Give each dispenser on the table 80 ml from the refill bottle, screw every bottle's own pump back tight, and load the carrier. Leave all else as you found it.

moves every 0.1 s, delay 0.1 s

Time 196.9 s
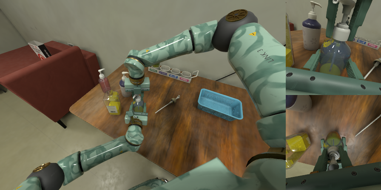C548 R492606344500600500600500495029e558523331 L494621348509513599600499491062e428599259 E480548

R500500499500554500500 L501500499
R499500499500554499500
R499500499500554499500
R499500499500554500500
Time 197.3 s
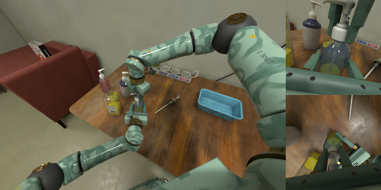C548 R493606344500600500568500426029e559525331 L494622348509514599600499491062e428599259 E480548

R499500499500554500500
R499500500500554500500
R499500500500554500500e500501500
R499500500500554500500
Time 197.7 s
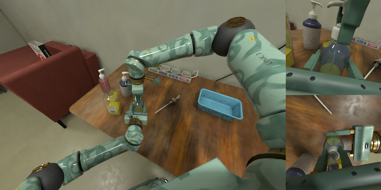C548 R493606344500600500486500401029e560527331 L494622348509514599600499491062e428599259 E480548

R498500500500554499500
R498500501500554499500
R499500501500554500500
R499500501501554500500
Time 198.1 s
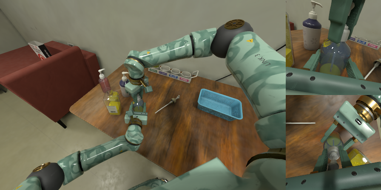C548 R493606344500600500420500440029e560529332 L494622348509514599600499491062e428599259 E480548

R499500501501554500500
R499500501501554500500 L501500498
R500500501501554500500
R500500501501554500500
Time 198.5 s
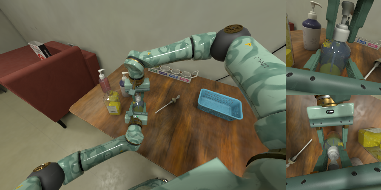C548 R492607344500600500400500503029e561531332 L494622348509514599600500491062e428599259 E480548

R500500501501554500500
R500500501501554500500
R500500501501554500500
R500500501501554500500
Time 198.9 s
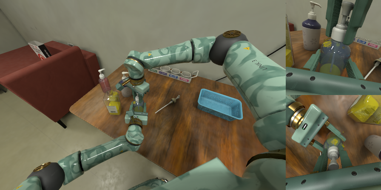C548 R492607344500600500432500573029e562534332 L494622348509513599600500491062e428599259 E480548

R500500501501554500500
R500500501501551500540
R500500501501533500540e501502500
R500500500501513500540
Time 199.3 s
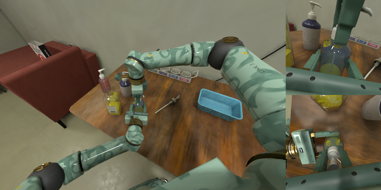C548 R492607344500600500502500600038e563538332 L494622348509513599600500491062e428599259 E480548

R500499499500501500517
hold
hold
hold
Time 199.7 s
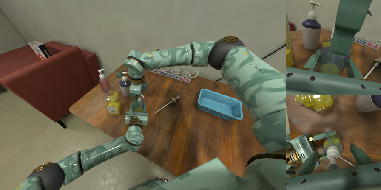C548 R492607344500600500513500599086e563538332 L494622348509513599600500491062e428599259 E480548

hold
R500500500500478500500
R500500500500455500500
R500499499500443500500
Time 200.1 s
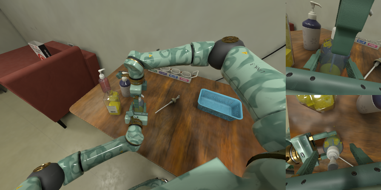C548 R492607344500600500492500600086e562537332 L494622348509513599600500491062e428599259 E480548

R500499499500443501500
R500499499500443501500
R500500500500443500500
R500499499500443500500
